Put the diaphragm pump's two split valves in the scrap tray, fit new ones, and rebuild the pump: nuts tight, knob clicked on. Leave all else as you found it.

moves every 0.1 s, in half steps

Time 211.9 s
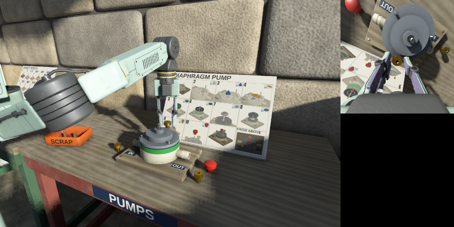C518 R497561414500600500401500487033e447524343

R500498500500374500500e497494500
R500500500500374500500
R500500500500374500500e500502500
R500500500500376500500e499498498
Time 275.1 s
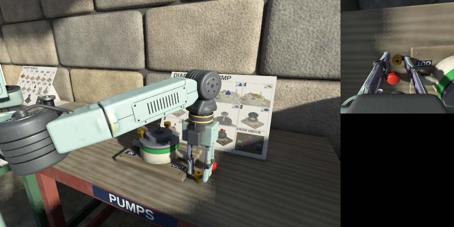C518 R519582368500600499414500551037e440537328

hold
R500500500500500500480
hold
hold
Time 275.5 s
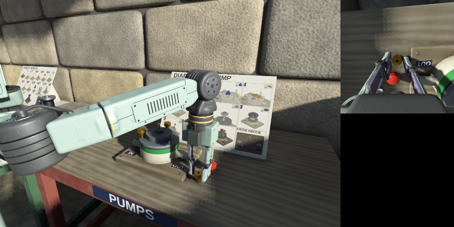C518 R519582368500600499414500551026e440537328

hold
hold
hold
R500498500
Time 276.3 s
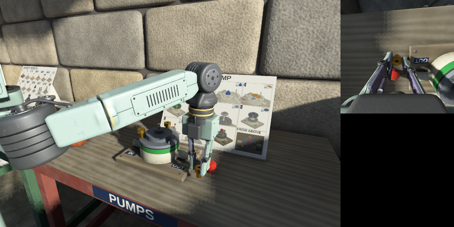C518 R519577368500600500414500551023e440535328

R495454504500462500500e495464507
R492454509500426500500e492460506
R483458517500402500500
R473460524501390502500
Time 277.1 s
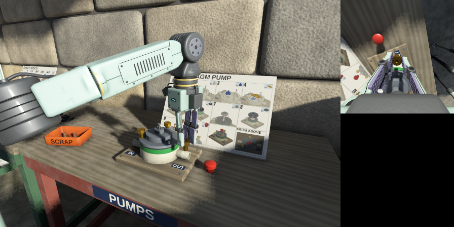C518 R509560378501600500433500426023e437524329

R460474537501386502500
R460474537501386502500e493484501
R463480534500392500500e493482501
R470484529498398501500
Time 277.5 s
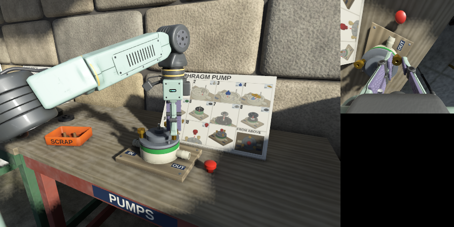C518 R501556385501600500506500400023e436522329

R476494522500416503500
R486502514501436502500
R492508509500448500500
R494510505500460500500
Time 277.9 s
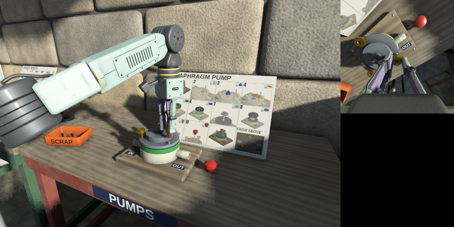C518 R498556388500600500549500413023e437524329

R497512502500476500500
R500512500
R500508500
R500504500500500500500
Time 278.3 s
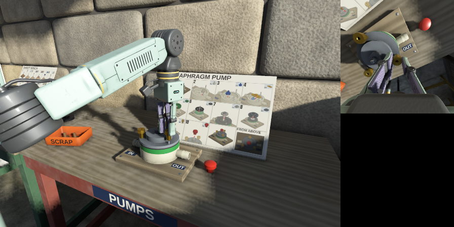C518 R498558388500600500555500417023e437526328

hold
hold
R500500500500498500500
R500504500500494500500
R499506498500492500500
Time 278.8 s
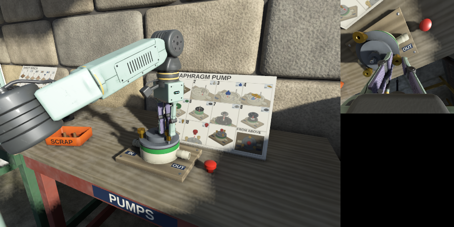C518 R498559388500600500558500418023e437527328

R499508498
R500510500
R500510500
R500508500
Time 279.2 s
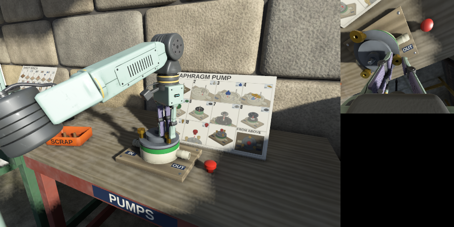C518 R498561388500600500559500419023e437528327

hold
hold
R500502500500504500500
R500502500500514500500
R500502500500556500500
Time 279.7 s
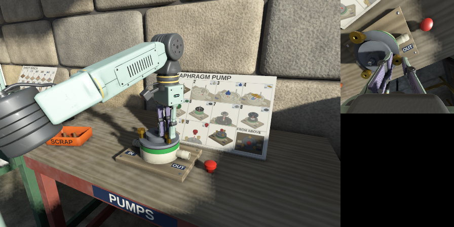C518 R498561388500600500555500417023e437528327

R500502500500598500500
R500502500500620500500e487470500
R500502500500624500500
R500502500500626500500
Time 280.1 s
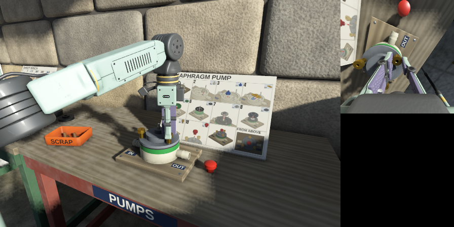C518 R498561388500600500481500402023e435523327

R500502500500624500500
R500502500500626500500e496490501
R502502499500626500500
R502502499500628500500e500502500
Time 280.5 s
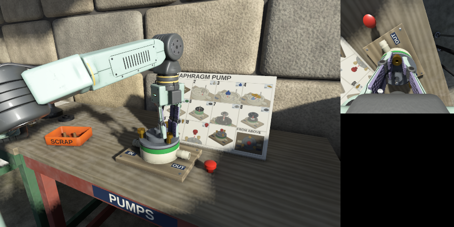C518 R498561388500600500411500454023e433519328

R502502499500624500500e500500500
R502502499500626500500e502504499
R502502499500624500500e500500500
R502502499500626500500e500500500
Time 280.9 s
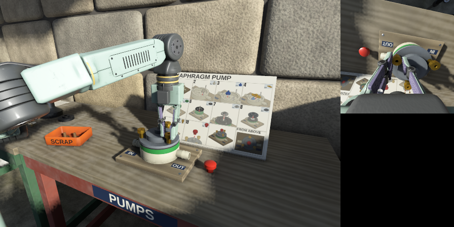C518 R498561388500600500408500540023e433519328

R502502499500626500500e502504499
R500502497500626500500e502502499
R500502497500626500500e503504500
R499502498500628500500e497496500
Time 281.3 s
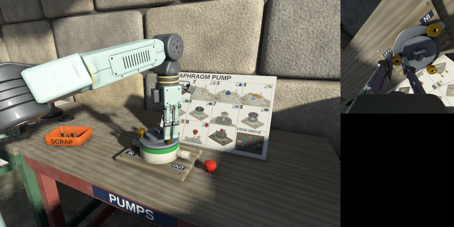C518 R498561388500600500475500597023e433519328

R499502498500626500500e503504500
R499502498500626500500e500498500
R499502498501626502500e503504500
R499500498501628502500e500500500
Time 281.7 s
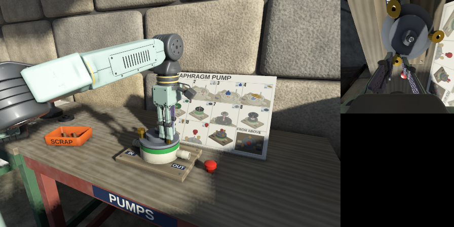C518 R498561388501600500559500580023e433519328

R499500498501628502500e500502500
R497500500500628500500e500502500
R497500500500626500500e500498500
R498500501500626500500e501498502
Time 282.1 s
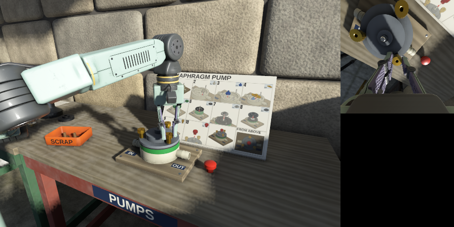C518 R498561388501600500600499502023e433519328

R498500501501616502500e498496501
R498500501501578502500
R498500501500530500500
hold
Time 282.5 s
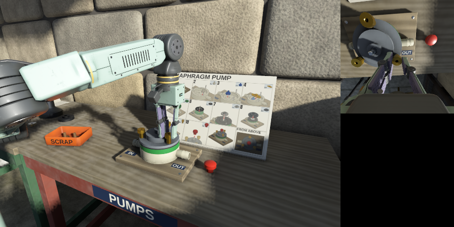C518 R498561388501600500586499449023e433518328

hold
R498500501500496500510
R498500501500484500500
R498500501500444500500
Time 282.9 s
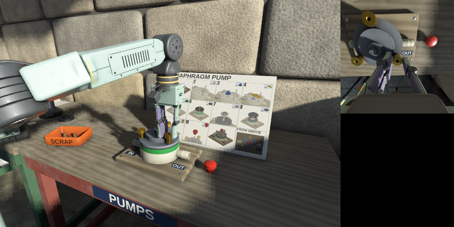C518 R498561388501600500590499456031e433518328

R501500502500402500500
R500502500498380501500
R500500500498376501500
R500500500500372500500e507514499
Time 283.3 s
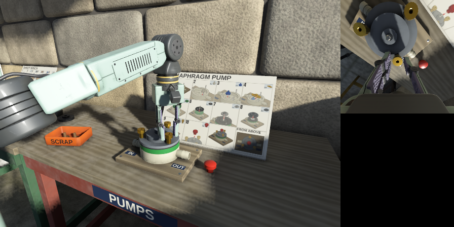C518 R498561388500600500592500539033e435523328

R500500500500376500500
R499500498500376500500e500500500
R500500500500376500500e498494501
R502500499500374500500e500498500
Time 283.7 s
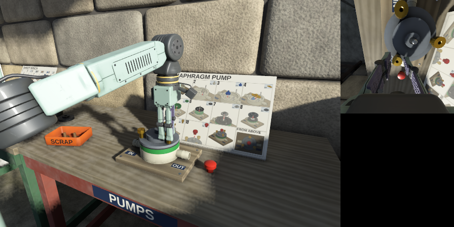C518 R498561388500600500528500596033e436524327

R500500500500372500500e498494501
R500502500500374500500
R500500500500374500500e497496500
R500500500500372500500e500498500
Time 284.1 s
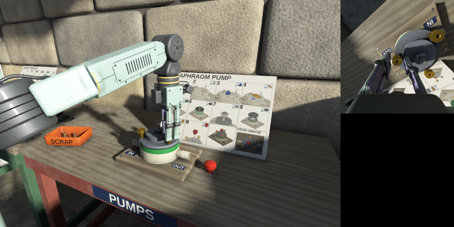C518 R498561388500600500442500581033e436524327

R500498500500372500500
R500500500500374500500e500498500
R500502500500376500500
R500500500500376500500e497498500
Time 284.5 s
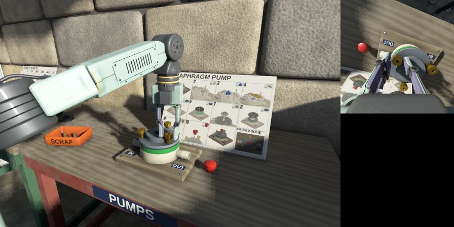C518 R498561388500600500400500505033e436524327

R500500500500374500500e498496501
R500498500500374500500
R500498500500376500500e497494500
R500502500500376500500
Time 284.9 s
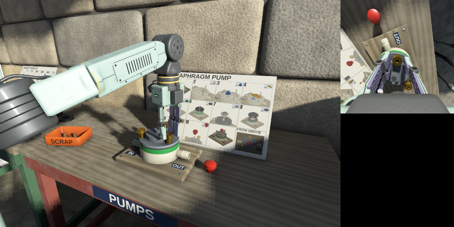C518 R498561388500600500434500425033e436524328

R500500500500376500500e497494500
R500502500500374500500e497496500
R500500500499374498500
R500500500500374500500
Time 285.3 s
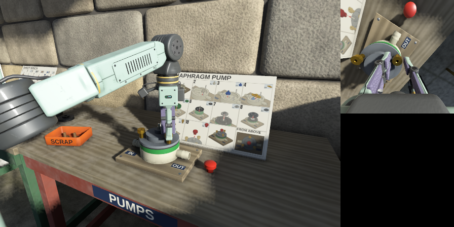C518 R498561388500600500518500402033e436525327

R500500500500380500500
R500500500500426500500
R500500500500468500500
hold
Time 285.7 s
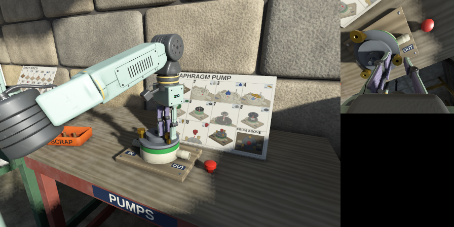C518 R498561388500600500559500419033e437529327

hold
R500500500500506500484
R500500500500508500500
R500500500500510500500
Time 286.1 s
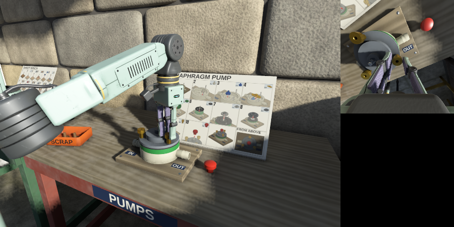C518 R498561388500600500556500417024e437529327

R500500500500518500500
R498500501500556500500
R498500501500596500500e490472500
R498500501500620500500
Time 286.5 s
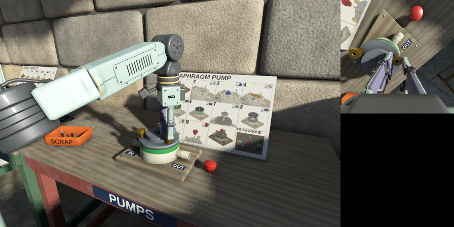C518 R498561388500600500512500401023e436526327

R498500501500626500500
R498500501500626500500
R500500500500626500500
R500500500500624500500e497488502
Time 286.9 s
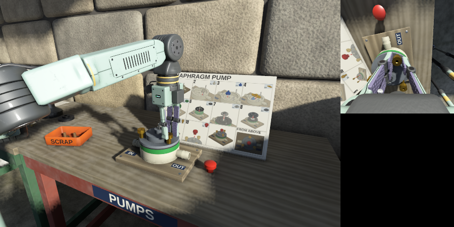C518 R498561388500600500429500430023e434520328

R501500502500626500500
R501500502500624500500e501502502
R501500502500624500500e500502500
R501500502500624500500e502506499
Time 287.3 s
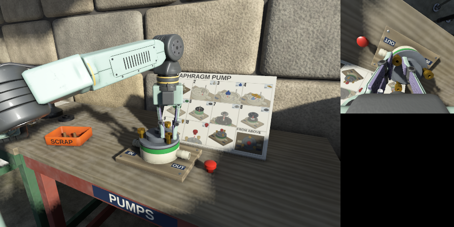C518 R498561388500600500401500510023e434519328

R500500500500626500500e500500500
R500500500500626500500e497498500
R500500500500628500500e500500500
R500500500500626500500e500498500
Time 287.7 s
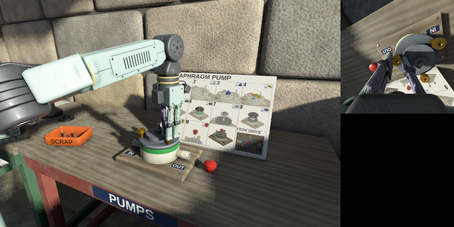C518 R498561388500600500446500584023e434519328

R500500500500626500500e502504499
R500500500500624500500
R500500500500626500500e500502500
R500500500500628500500e500500500
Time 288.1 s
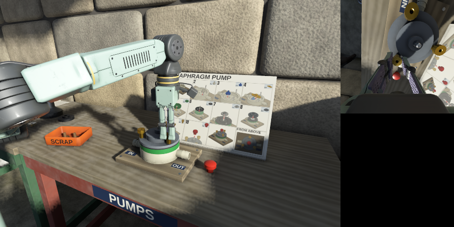C518 R498561388500600500532500595023e433519328

R500500500500624500500e502504499
R500500500500624500500e500504497
R500500500500626500500e500502500
R500500500500624500500e500502500
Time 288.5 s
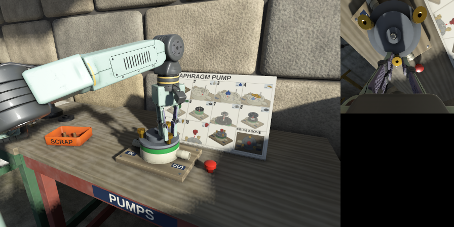C518 R498561388500600500594500535023e434519328

R499500498500626500500e499498498
R499500498500626500500e499498498
R500500500500616500500e497496500
R498500501500578500500
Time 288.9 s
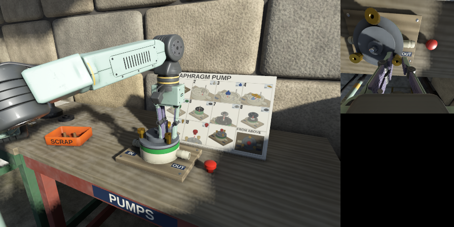C518 R498561388500600500588500453023e433519328

hold
hold
hold
R498500501500496500510
R498500501500484500500
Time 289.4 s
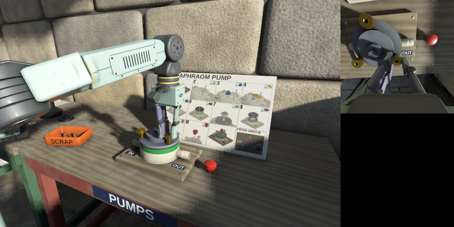C518 R498561388500600500586500448023e433518328

R498500501500442500500
R500500500500402500500
R500500500500380500500
R502500499500376500500
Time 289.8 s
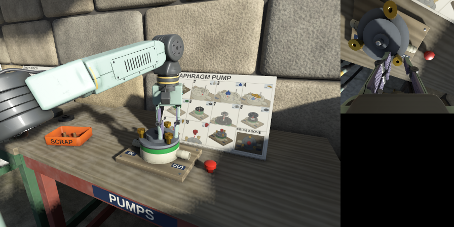C518 R498561388500600500600500504033e435522328

R500502500500372500500e504510499
R500502500500376500500
R499500498499376498500e497496500
R500500500500374500500e497496500
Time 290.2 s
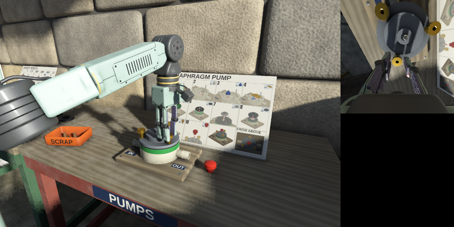C518 R498562388500600500558500582033e436524327

R500498500500376500500
R500500500500374500500e500498500
R500502500500372500500
R500500500500376500500e498496501
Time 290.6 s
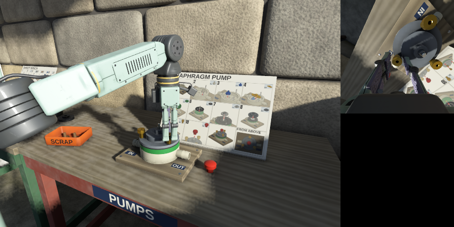C518 R498561388500600500472500596033e436524327

R500500500500376500500e498496501
R499500498500374500500
R500498500500374500500e500498500
R500500500500374500500
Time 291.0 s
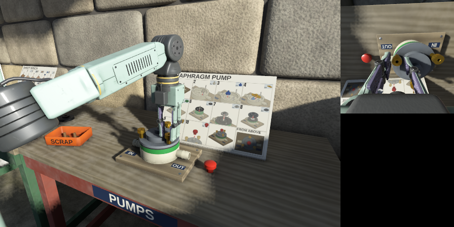C518 R498562388500600500408500538033e436525327

R500500500500374500500e496488501
R500502500500374500500e497494500
R502498499500374500500
R500500500500372500500e500498500
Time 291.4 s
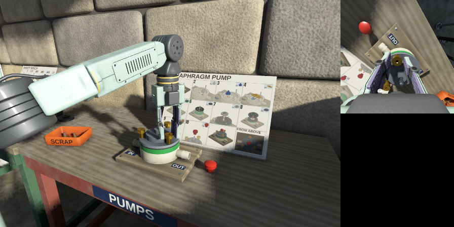C518 R498561388500600500412500452033e436525327

R500502500500374500500
R500500500500374500500e497494500
R500500500500376500500e498496501
R500500500500372500500
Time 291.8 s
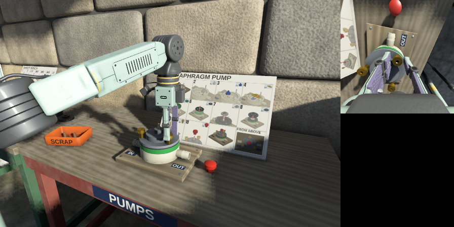C518 R498562388500600500483500402033e435524327

R500500500500372500500
R500500500500382500500
R500500500499424498500
R500500500500470500500
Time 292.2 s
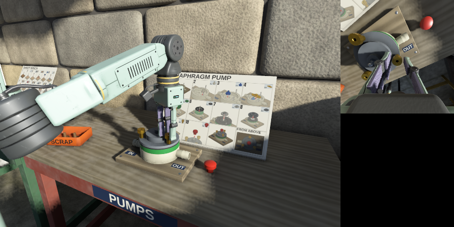C518 R498562388500600500556500417033e437529327

hold
hold
R498500501500506500484e494484499
R498500501500508500500e489474499
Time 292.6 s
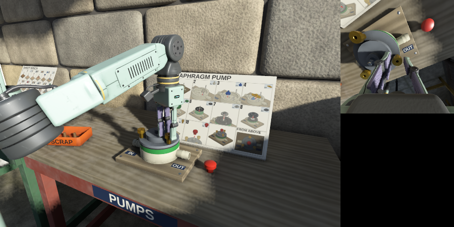C518 R498562388500600500557500418033e437528327

R500498500500510500500e490476500
R502500499500518500500e490478500
R500500503500556500500
R500500503500598500500
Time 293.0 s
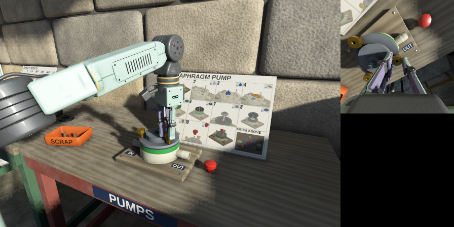C518 R498562388500600500541500409023e435523327

R501500502500620500500
R501500502500626500500e491480502
R501500502500626500500e496490501
R501500502499626498500e497496500
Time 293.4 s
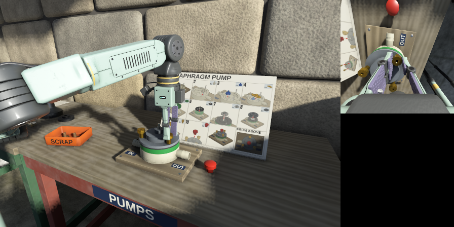C518 R498562388500600500456500410023e433519328

R501500502499626498500e502504499
R501500502500626500500e500502500
R501500502502626499500e502504499
R500500500502624499500
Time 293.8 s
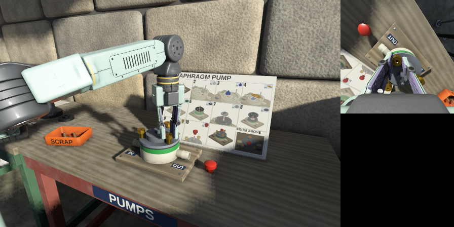C518 R498562388500600500403500478023e433519328

R500500500500626500500e502504499
R500500500500624500500
R500500500500622500500e499502498
R500500500500626500500e500502500
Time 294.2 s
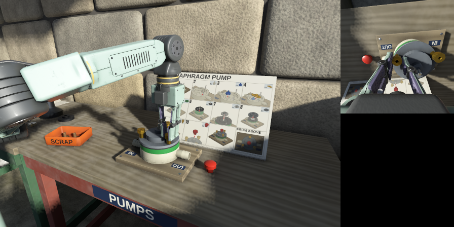C518 R498562388500600500421500561023e433518328

R500500500500626500500e504510499
R500500500500626500500e503504500
R499500498500624500500e498494501
R499500498500626500500e500500500
